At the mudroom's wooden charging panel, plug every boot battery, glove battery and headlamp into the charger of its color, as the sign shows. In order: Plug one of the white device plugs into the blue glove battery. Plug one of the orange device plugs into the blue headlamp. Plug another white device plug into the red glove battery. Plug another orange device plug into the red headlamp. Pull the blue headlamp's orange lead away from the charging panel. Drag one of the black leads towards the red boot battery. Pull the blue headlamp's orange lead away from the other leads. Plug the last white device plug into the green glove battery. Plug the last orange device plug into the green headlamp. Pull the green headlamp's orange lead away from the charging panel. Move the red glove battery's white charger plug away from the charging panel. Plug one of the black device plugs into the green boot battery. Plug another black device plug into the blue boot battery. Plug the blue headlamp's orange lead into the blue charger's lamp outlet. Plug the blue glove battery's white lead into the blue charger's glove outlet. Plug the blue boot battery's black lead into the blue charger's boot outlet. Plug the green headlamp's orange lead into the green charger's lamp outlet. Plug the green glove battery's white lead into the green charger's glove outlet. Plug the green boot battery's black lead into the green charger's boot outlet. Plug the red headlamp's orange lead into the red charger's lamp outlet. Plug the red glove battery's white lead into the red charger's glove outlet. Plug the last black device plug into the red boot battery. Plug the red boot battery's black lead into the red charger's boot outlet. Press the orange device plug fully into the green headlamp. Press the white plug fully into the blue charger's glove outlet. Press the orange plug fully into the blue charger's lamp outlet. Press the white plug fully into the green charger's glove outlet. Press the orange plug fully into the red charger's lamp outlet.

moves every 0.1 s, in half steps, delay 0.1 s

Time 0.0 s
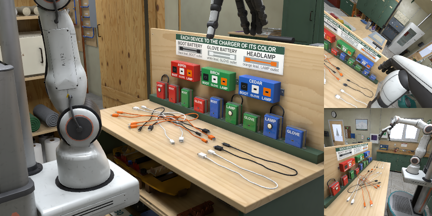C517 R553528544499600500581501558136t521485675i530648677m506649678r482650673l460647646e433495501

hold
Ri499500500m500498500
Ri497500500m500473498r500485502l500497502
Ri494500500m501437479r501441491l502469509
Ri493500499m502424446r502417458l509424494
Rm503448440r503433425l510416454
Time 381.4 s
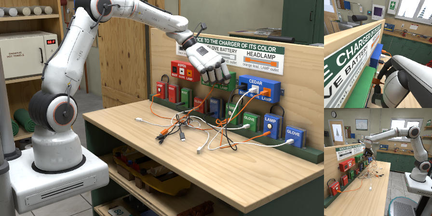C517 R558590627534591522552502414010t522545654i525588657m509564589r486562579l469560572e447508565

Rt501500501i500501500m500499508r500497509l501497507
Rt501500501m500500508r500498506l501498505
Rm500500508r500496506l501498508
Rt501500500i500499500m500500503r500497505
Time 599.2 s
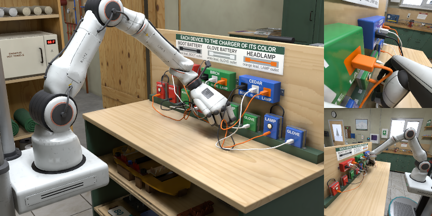C517 R562628615533589530554508417004t524548655i525585657m509562605r486557594l469555585e454511565

Rt500504500i500497500
Rt500506500i501495500
Ri501495500
Rt500504500i501495500
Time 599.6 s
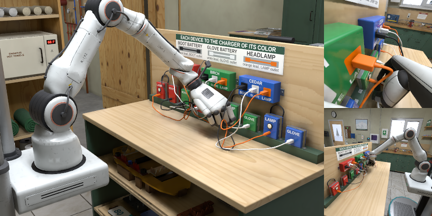C517 R562628615533589530554508417000t524553655i526581657m509561605r486557594l469555585e454511565

Rt500498500i500495500
Ri500495500
Rt500500499i500499499
R501498498t501511496i502492495m500500498r500500498l501500498
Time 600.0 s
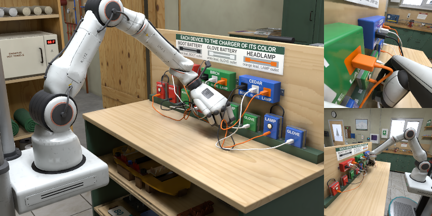C517 R562628615533589530554508417000t524551655i526577657m509561605r486557594l469555585e454511565

R503498502t502517492i503487491m500499495r500500496l501501496
R505498503t502512494i502490494r500500496
R507498504t502513494i502489494m500500495r500500496l501501496
R508496506i501488494m500500495r500500496l501501497
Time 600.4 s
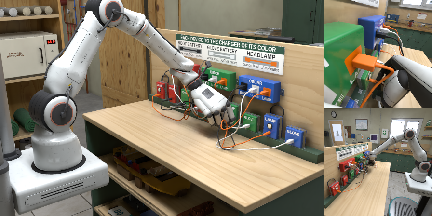C517 R562629615533590530554508416000t524554654i527577656m509561599r486557589l470556580e455512566

R508496506t503514493m500500496r500501496l501501497
R510496507t503514493i502487493m500500496r500501496l500501497
R512496508t504515493i503487493m500501497l500501497
Rt504515492i503486492m500502498r499502498
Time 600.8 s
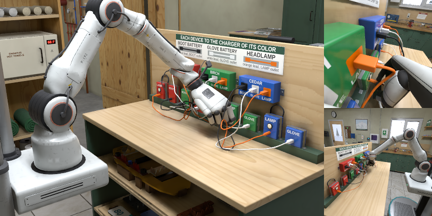C517 R563629616533589530554508416000t523555654i526576656m509561594r486558584l470558576e455512566

Rt504516492
R510496509i501485491
Rt503517491i501484491
hold
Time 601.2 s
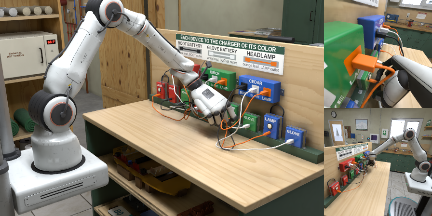C517 R563629615533589530554508416000t523554654i532577657m509563593r486559583l469558575e455512566

R504494505t504518491i498483490r500500499
R496496499i501483490
R494498498t505512493i501488493m500500503r500500502l501499502
Rt503501497i499500498m500499508r500500505l501497504
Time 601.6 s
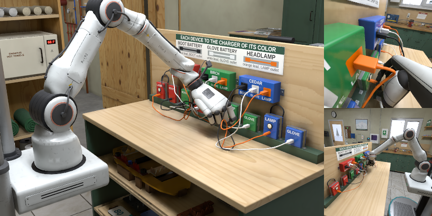C517 R563629616533589530554508416000t522555654i527576656m509563594r486559584l469558575e455512566

Rt502494500i498508501m499499511r500499505l501496506
Rt502493501i499510502
Rt501493502i499509502m500500503r500500503l500500503
Rt500495501i499503500m500500502r500500503l500500502
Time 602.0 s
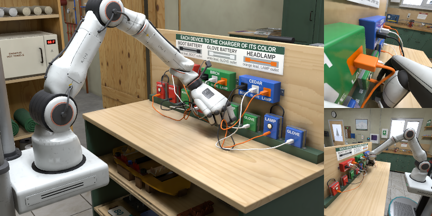C517 R563629616533589530554508417004t525548655i526586657m509562604r486558589l470554581e455512566

Rm500500501r500500503l501500502
Rt500498500r500500503l501501502
Ri500499500r500499502
Rt501500500l500501501
Rt500501500r500499501
Rt500502500
R499496497
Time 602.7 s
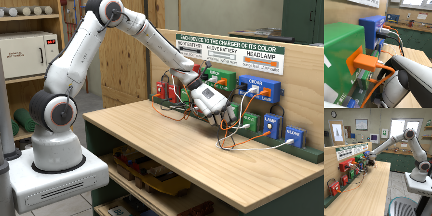C517 R563629616533589530554508417006t525546655i525586657m509561605r486557594l470555585e455512565

R493486493
R483476489t500501500
R471472483
R458472476
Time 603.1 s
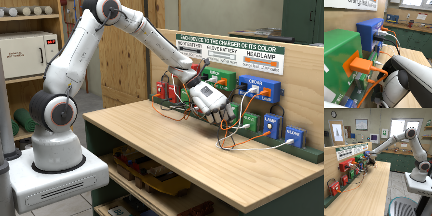C517 R559625614533589530555508417005t525548655i525586657m509561605r486557594l470555585e451509563

R441464470
R430456465
R436452466
R451450472t499502500i500498500
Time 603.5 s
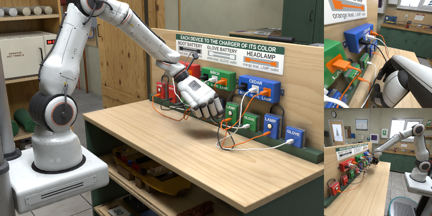C517 R546616607534589531555508417005t525548655i525586657m509561605r486557594l470555585e439501554

R465446477t500503498i501496498m500500499r500500499l500500499
R474440478499500502500t500501500i500498500m500501500r499500500l501500500
R487430477t501503499i501496499m500500499r500500499l500500499
R501420474t500499501i500500501m500500501r500500501l500500501
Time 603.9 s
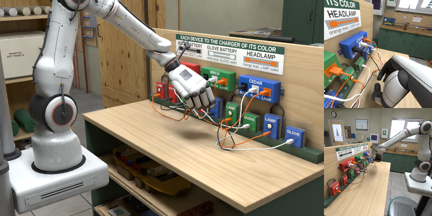C517 R540603603534589530555508417001t524550654i526584657m509562605r486557593l470555584e430497545

R513414466497500501500
R524418458
R540428455
R556442456
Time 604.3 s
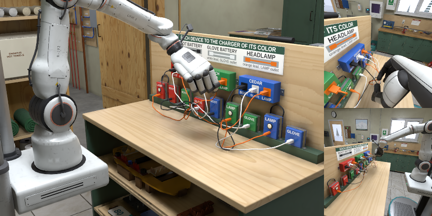C517 R545586594533590530555507417002t524549655i526584657m509561605r486557594l469555585e425495539

R571456459
R578468463499500497500
R574486473
R567498483
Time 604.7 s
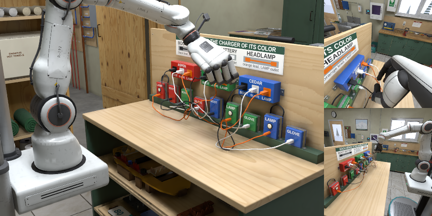C517 R561579587533590530555507417002t524549655i526584657m509561605r486557594l469555585e432496541

R561506493498502496500
R554512503
R547520512
R540522515499500497500
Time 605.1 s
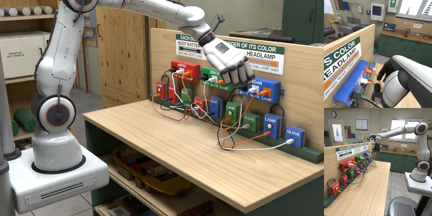C517 R574582587534590528555506416002t524549655i526584657m509561605r486557594l469555585e442500545

R522514510
R507502504
hold
hold
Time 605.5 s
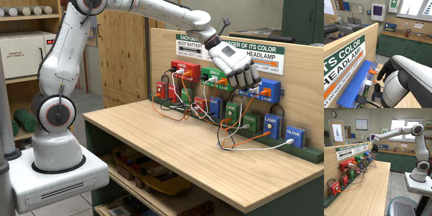C517 R577584589534590528555505417002t524549655i526584657m509561605r486557594l469555585e445501547

hold
hold
hold
R504514501
R512528503
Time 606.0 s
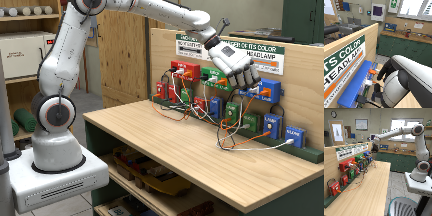C517 R577585589535589528555505417002t524549655i526584657m509561605r486557594l469555585e445501547

R511530505
R505520503
R502510501
R500506500
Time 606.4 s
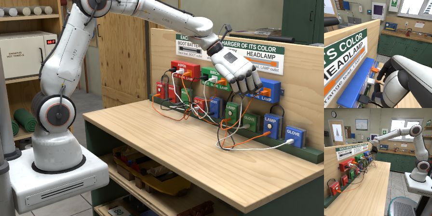C517 R579590590535589528555505417002t524549655i526584657m509561605r486557594l469555585e448503549

hold
hold
Rt500503500i500497500
Rt500505500i500494500
Rt500505500
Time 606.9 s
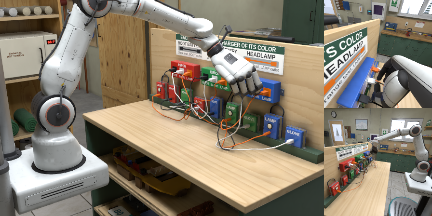C517 R579591590535589528555505417000t524550655i526582657m509561605r486557594l469555585e448503549

Rt500499499i501494499
Ri501494499
Ri501494499
Ri500495499
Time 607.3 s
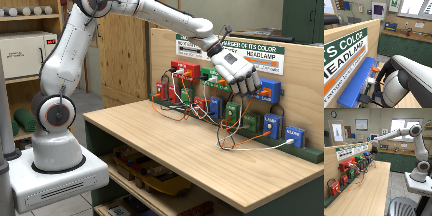C517 R580591590535589528555505417000t524550654i527575657m509561605r486557594l469555585e448503549

Rt500501500i500499499r500500499
Rt501510496i501492495m500500498r500500497l501500498
R499498502t503520491i504484489m500500495r500500496l501501496
R499498504t503522489i504481488r500500496
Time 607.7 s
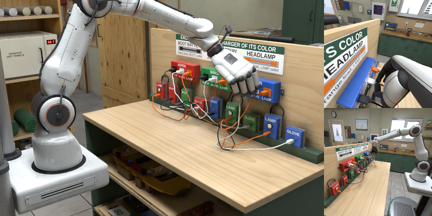C517 R580591590535589528555505417000t524552654i527572655m509561604r486557592l470555584e448503549

R501498506m500500495r500500496l501501496
R504498505t504523488i505479486m500500495r500500496l501501497
R507498507t504523487i505478485r500501496l501501497
R509498508t504524487i505477485m500500496r500501496l500501497
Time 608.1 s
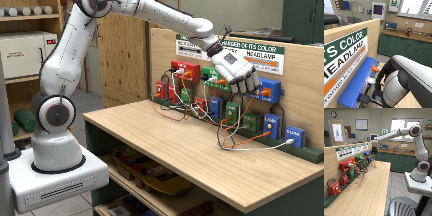C517 R579591590535589528555505416000t524554654i527573656m509562597r486557587l470557579e449503550

R509498508t504524486i505477484m500500496r500501496l500501497
R510498509
Rt504525486i505476483m500501496r499501497l500501497
hold
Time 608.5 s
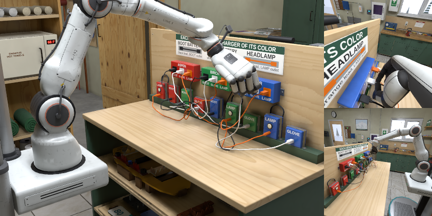C517 R580591590535589528554506416000t523554654i527573657m509562593r486558583l470558575e449503550

Rt505525486m500501497r500502498l500501497
hold
Rm500501499r500502498
R504498505
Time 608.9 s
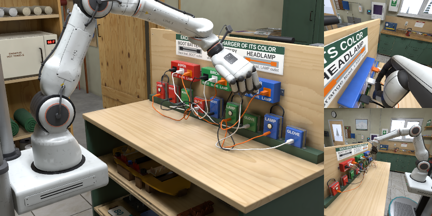C517 R580591590535589528554506416000t523554654i527573657m510563589r486560580l469559572e449503550

R501498503t505524486r499501499
R499500502t504518490i504483488m500500503r499499502l501499502
Rt502505496i501498495m499498510r500498505l501497508
Rt501496500i499509500m499500510r500497511l501498508
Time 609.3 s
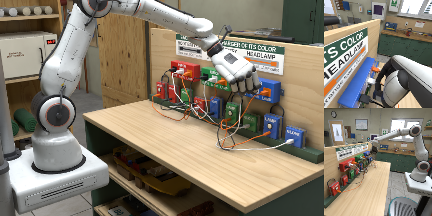C517 R580591591535589529555505417000t523555654i527574656m509563593r486559582l469558575e449503549

Rt501494500i499511500m500499506r500498507l501498509
Rt501493502i498511502m500500503
Ri499505501m500500503r500500503
Rt501497501i499500500m500500503r500500503l500500502
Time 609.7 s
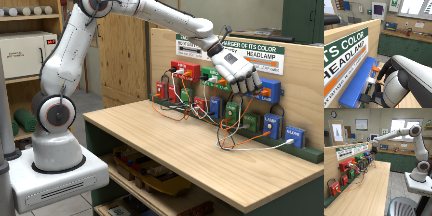C517 R580591591535589528555505417003t524550654i525586657m509562600r486557590l470556583e449503550

Rt501497501i500498500m500500503r500500503
Rt500500501m500500503r500500502
Rt500501500m500500503
Rt500502500
hold
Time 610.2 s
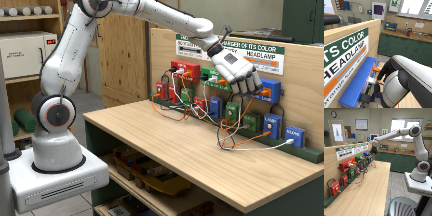C517 R580591591535589528555505417003t525549655i525585657m509562605r486557594l470556585e449503550

R497496498
R493484496
R493474493
R498468482
R508472470
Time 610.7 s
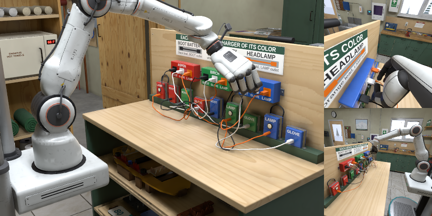C517 R579587590535589528555505417002t525549655i525584657m509562605r486557594l470556585e447502548

R522482457503500502500
R531496454505500503500
R528510461505500503500
R520518475502500501500
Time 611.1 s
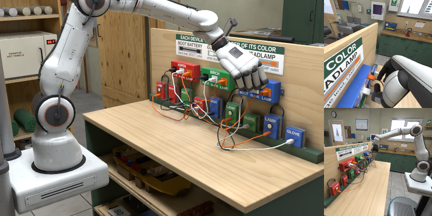C517 R584585581533589530555508417002t525549655i525584657m509562605r486557594l470556585e449502546

R511522491
R506524499
R503516502
R499508502
